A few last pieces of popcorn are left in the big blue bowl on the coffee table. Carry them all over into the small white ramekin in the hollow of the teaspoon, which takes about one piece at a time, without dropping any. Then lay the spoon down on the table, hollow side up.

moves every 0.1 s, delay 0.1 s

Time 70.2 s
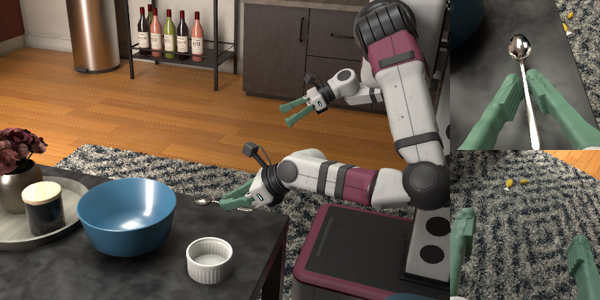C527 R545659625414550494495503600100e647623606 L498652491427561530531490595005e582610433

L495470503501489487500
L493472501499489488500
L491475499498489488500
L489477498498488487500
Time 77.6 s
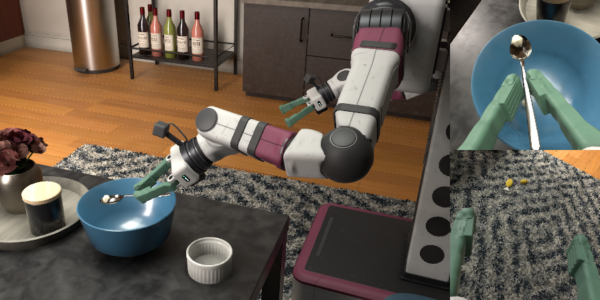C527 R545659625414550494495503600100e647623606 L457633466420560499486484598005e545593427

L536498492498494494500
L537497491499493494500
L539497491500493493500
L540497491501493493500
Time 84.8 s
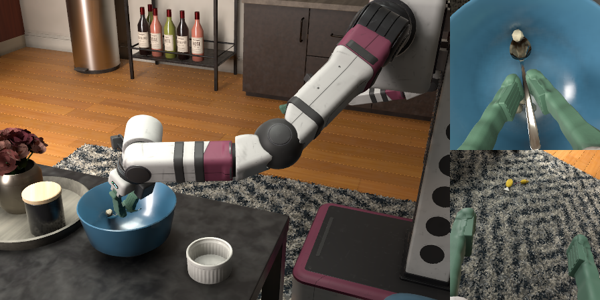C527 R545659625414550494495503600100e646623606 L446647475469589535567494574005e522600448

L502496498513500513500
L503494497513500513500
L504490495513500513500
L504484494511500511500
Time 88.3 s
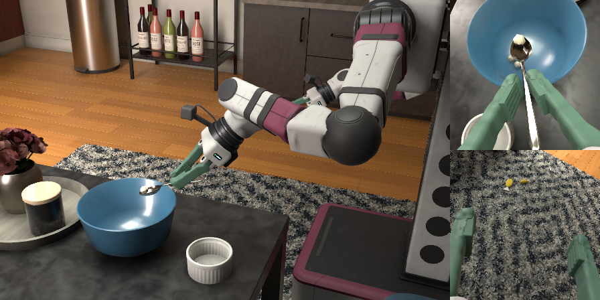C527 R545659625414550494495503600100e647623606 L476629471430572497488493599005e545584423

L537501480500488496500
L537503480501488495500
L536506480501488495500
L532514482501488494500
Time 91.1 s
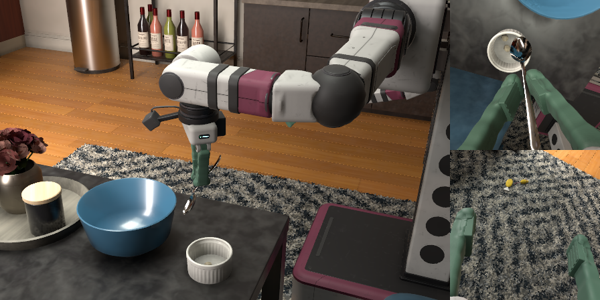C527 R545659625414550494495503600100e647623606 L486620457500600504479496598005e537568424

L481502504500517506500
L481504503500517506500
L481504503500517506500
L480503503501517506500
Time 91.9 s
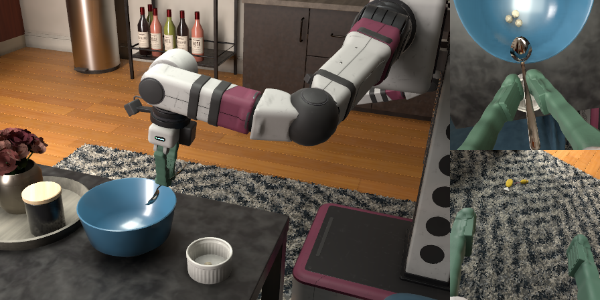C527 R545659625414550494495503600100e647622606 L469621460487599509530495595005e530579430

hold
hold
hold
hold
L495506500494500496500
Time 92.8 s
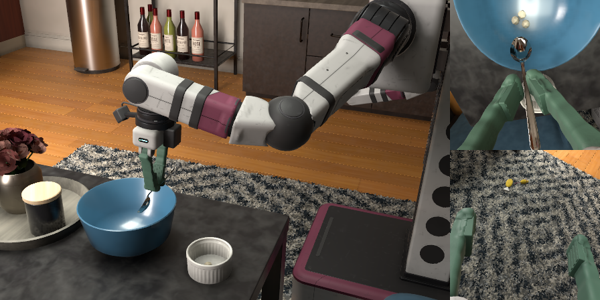C527 R545659625414550494495503600100e647622606 L465626460496600497534504594005e521586440

L488532500490504489500
L492533500494503492500
L496531501497501497500
L497526501
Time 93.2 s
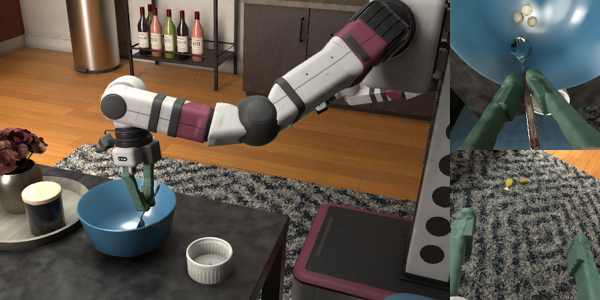C527 R545659625414550494495503600100e647622606 L460638460512598484539510592005e512591455

L496520502500501502500
L493513504502501503500
L490507505502501504500
L487502506501502503500
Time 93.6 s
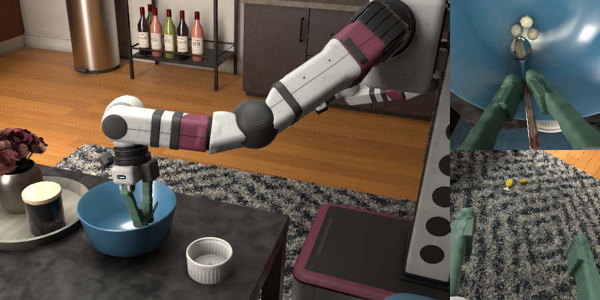C527 R545659625414550494495503600100e647623606 L458647461511598484539511591005e511594458

L486501506501503502500
L486501507
L487502508501499501500
L487502507503496503500
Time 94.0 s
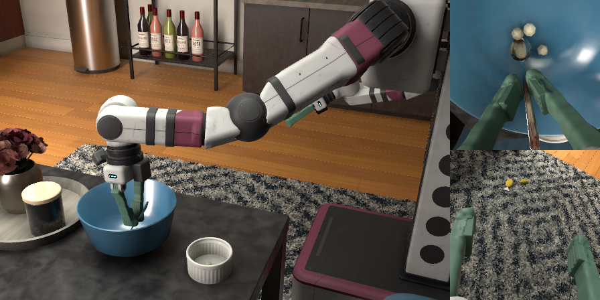C527 R545659625414550494495503600100e647623606 L453647464507599485542510590005e508592462

L489502506506493505500
L492502503509490505500
L494503501511487504500
L495503501510485503500
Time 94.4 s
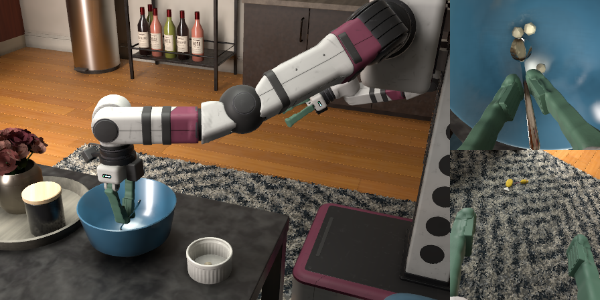C527 R545659625414550494495503600100e647622606 L448648466503600494532505595005e506589464

L496503502509485504500
L497503503509485505500
L497502503509486506500
L496500502508488510500
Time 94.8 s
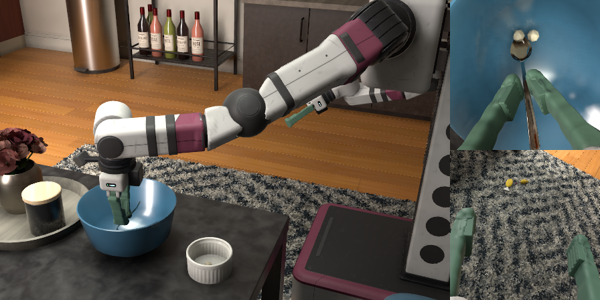C527 R545659625414550494495503600100e647623606 L447648467496600509509491599005e508590460

L496499501507492513500
L497500500506496516500
L497501499505499517500
L498501498503501518500
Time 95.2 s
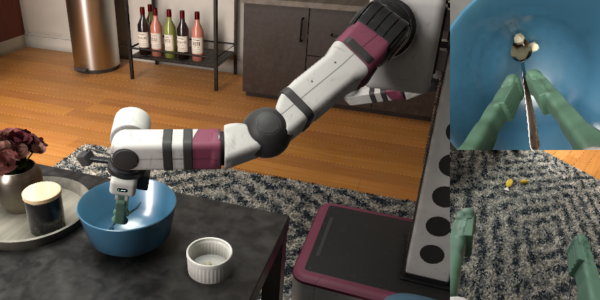C527 R545659625414550494494503600100e647623606 L446648468476596518499482598006e518596450

L499502499501501519500
L500502500499501518500
L500501500498501518500
L501499500497500519500
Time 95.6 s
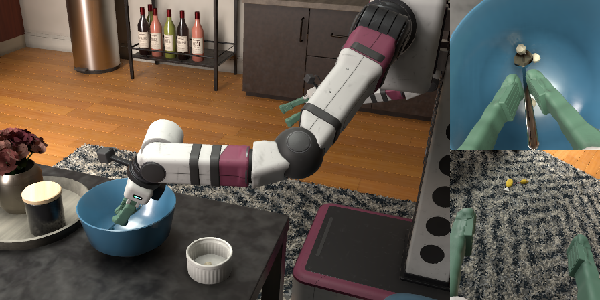C527 R545659625414550494495503600100e646623606 L446647467451585519505481598006e530601441

L502496499497500519500
L504493499498500518500
L506490500498500517500
L506483500498501515500
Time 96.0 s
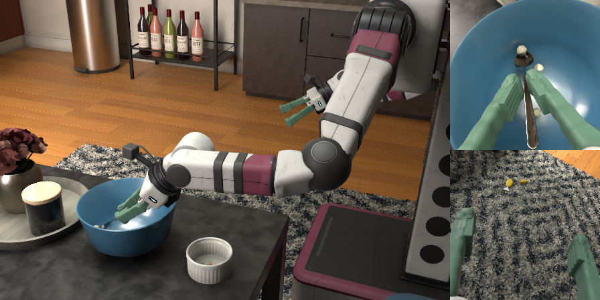C527 R545659625414550494495503600100e647623606 L447645467429569516510487599005e540602435

L507478500498501512500
L507478501499500507500
L506482501
L503490500
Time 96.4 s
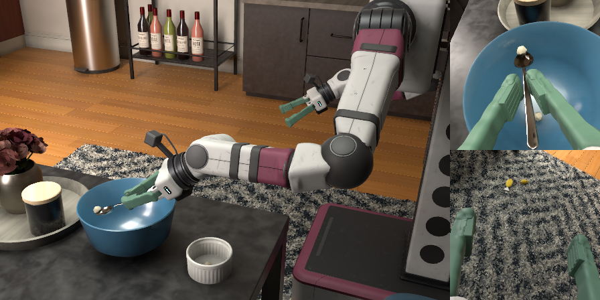C527 R545659625414550494495503600100e646623606 L450636468418555515512492599005e545596429

hold
hold
hold
hold
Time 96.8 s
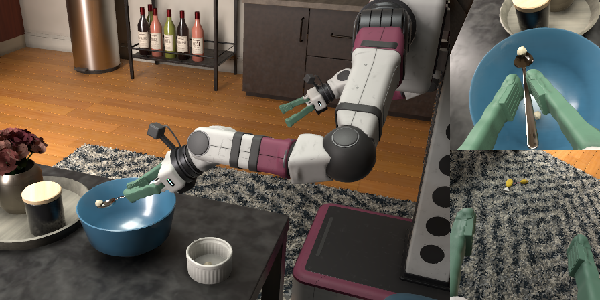C527 R545659625414550494495503600100e647623606 L451633468418556514512492599005e545593427

L499500497500506500500
L499497494500512501500
L498496493500512502500
L497497494500510502500
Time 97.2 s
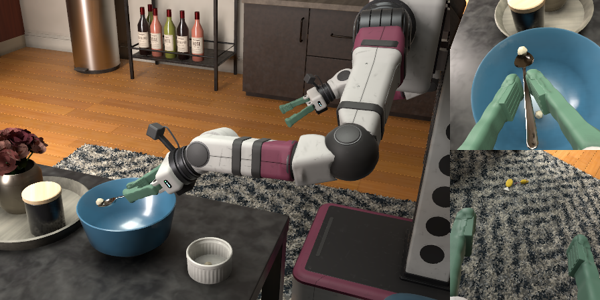C527 R545659625414550494495503600100e647623606 L451632467420556522521492597005e547592426

L497499494500509501500
L497498494500508502500
L498497493501509502500
L498498492501511502500
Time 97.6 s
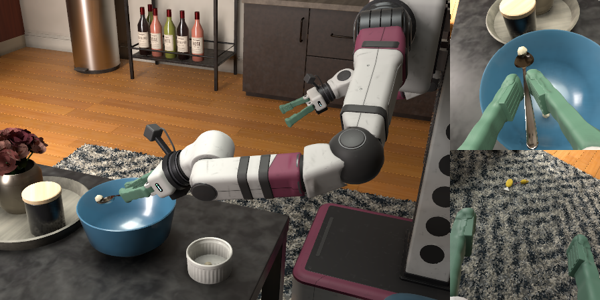C527 R545659625414550494495503600100e647623606 L450630464423554533534492594005e548594426

L498499491501513504500
L499499491502514505500
L501500489503515506500
L503501488503516507500
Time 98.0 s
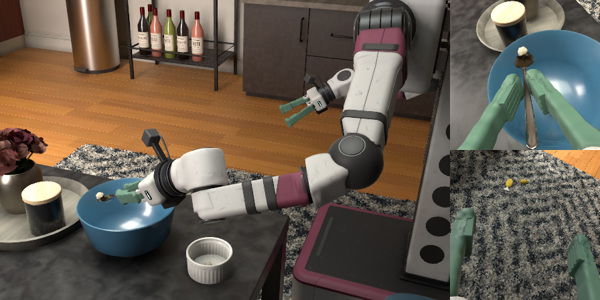C527 R545659625414550494495503600100e647623606 L450629460428550549552492585005e549597428

L508501487503516506500
L513501487503515505500
L520501486501512504500
L525501486500510502500
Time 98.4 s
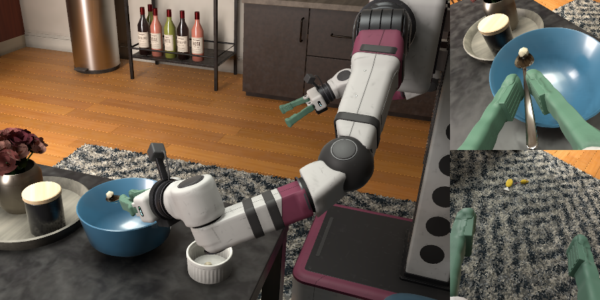C527 R545659625414550494495503600100e647622606 L454629455439541567572493570005e546599430

L529501486499508501500
L531501487499508500500
L532501487500508499500
L534501486500509499500
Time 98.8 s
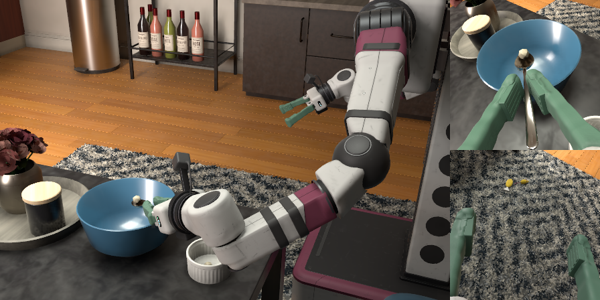C527 R545659625414550494495503600100e647623606 L467629449447541574580495559005e552595426

L535502485499509500500
L536504485499509499500
L535508485498510498500
L533515486497509498500
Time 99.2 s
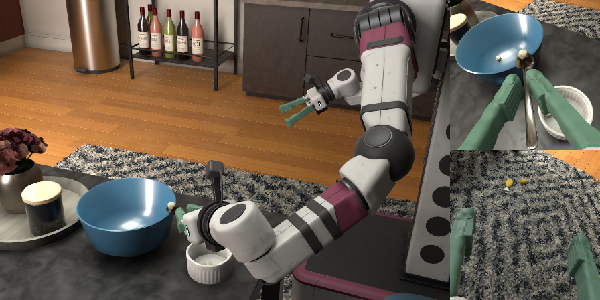C527 R545659625414550494495503600100e646623606 L483629442458542580587495549005e559590422

L526524489496507498500
L519530493494506498500
L510531496492504497500
L503527499490501495500
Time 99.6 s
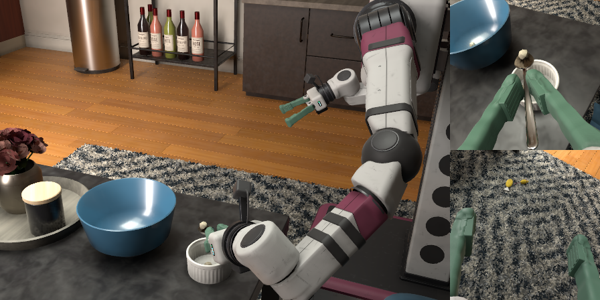C527 R545659625414550494495503600100e647623606 L495637438468548582592496539005e561592422

L499518501487500494500
L498508502484500493500
L498503503482500493500
L498500503482500493500
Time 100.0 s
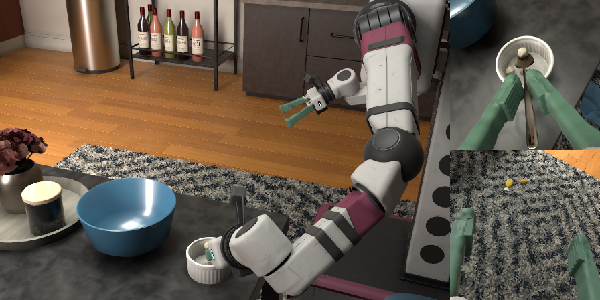C527 R545659625414550494495503600100e647622606 L496645439474565571592495539005e561590421

L497498504483500493500
L497497505484500493500
L496497505484501494500
L496497505484501494500
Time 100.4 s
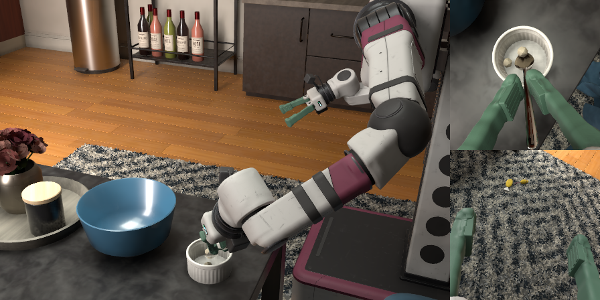C527 R545659625414550494495503600100e647623606 L495644441482584551591495540005e560577418

L496495506484500494500
L496492506485500494500
L495487506487500494500
L494481506489499495500
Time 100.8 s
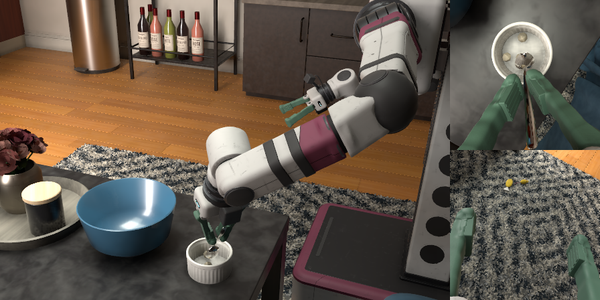C527 R545659625414550494495503600100e647623606 L494641443490595529591497540005e553567418

L492475507490499495500
L489471511490498495500
L482469514491494496500
L476470515494489497500
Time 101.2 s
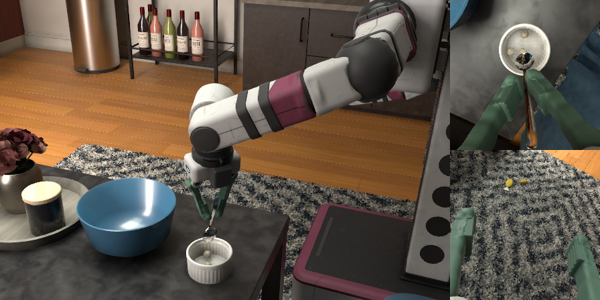C527 R545659625414550494495503600100e647623606 L491629447497599513590497543005e545556421

L472478516498485499500
L470487516501483500500
L471494517502482501500
L473499516503482503500
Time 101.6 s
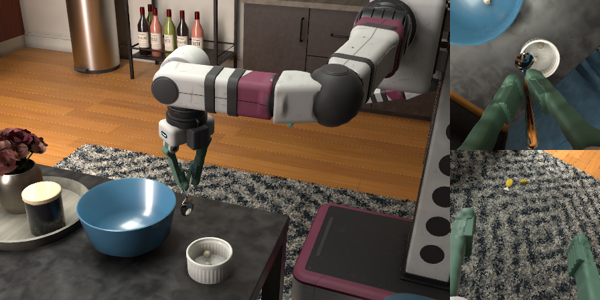C527 R545659625414550494495503600100e647622606 L480618453498600508579497561005e535570425

L474501516504483504500
L475502516504483504500
L475503516503483505500
L475503515503483505500
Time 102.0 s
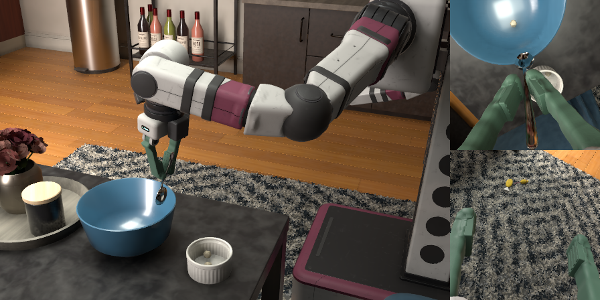C527 R545659625414550494495503600100e647622606 L468617460491599511560496580005e527578432

L479502513503486505500
L484501511502489504500
L491501506
hold
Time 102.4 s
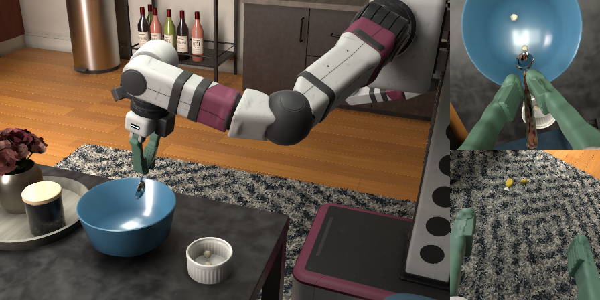C527 R545659625414550494495503600100e647622606 L459618466482598512542496591005e522582438

L500501500500500501500
hold
hold
hold
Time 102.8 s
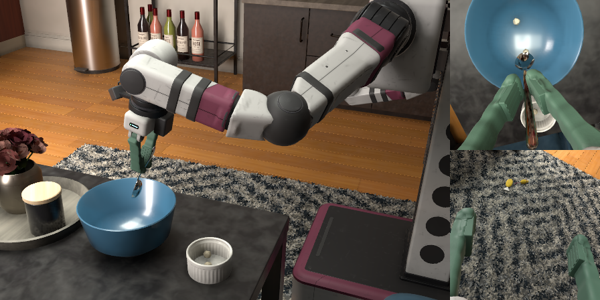C527 R545659625414550494495503600100e647623606 L458618467481597512540497591005e522583438

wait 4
L494509501504498499500
L486518502509496499500
L480528503512495498500
L478535502513495497500
